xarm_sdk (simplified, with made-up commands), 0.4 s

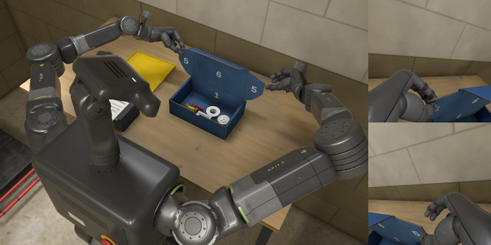R 623 -147 1069, 0 79 -62, 100 -1 0, 30, tips 15 25 124, 23 69 125, 6 69 125, -10 41 66, -21 39 60. L 625 214 1045, 0 -79 -61, -100 0 0, 0, tips 16 -38 124, 24 -51 126, 6 -51 126, -10 -43 56, -22 -42 51. Base. Camera -247 -356 1870, 54 35 -77, 54 -84 0
right.set_servo_cartesian([622.9, -147.1, 1068.6, -179.7, -52.0, 89.3])
right.set_gripper_position(263)
right.move_thumb(14.6, 24.6, 124.1)
right.move_index(23.2, 69.3, 124.9)
right.move_middle(6.3, 69.3, 125.2)
right.move_ring(-9.5, 40.5, 66.0)
right.move_little(-20.9, 38.8, 59.9)
left.set_servo_cartesian([624.8, 214.3, 1044.8, 179.7, -52.3, -89.8])
left.set_gripper_position(0)
left.move_thumb(15.5, -38.0, 124.3)
left.move_index(23.5, -50.9, 125.6)
left.move_middle(6.5, -51.0, 125.6)
left.move_ring(-10.0, -43.0, 55.9)
left.move_little(-22.0, -42.2, 50.7)
base.move(0.0, 0.0, 0.0)

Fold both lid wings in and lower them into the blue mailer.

right.set_servo_cartesian([620.5, -132.3, 1057.5, -179.7, -52.0, 89.3])
right.set_gripper_position(202)
right.move_thumb(14.6, 28.6, 124.1)
right.move_index(23.2, 66.3, 124.9)
right.move_middle(6.3, 64.3, 125.2)
right.move_ring(-9.6, 40.6, 66.2)
right.move_little(-20.6, 38.7, 59.8)
left.set_servo_cartesian([622.9, 213.8, 1045.6, 179.6, -52.3, -89.7])
left.set_gripper_position(1)
left.move_thumb(17.5, -58.0, 116.3)
left.move_index(21.1, -41.9, 121.7)
left.move_middle(5.5, -41.0, 120.6)
left.move_ring(-10.2, -43.3, 55.8)
left.move_little(-21.7, -42.2, 50.6)
base.move(0.0, 0.1, 0.0)
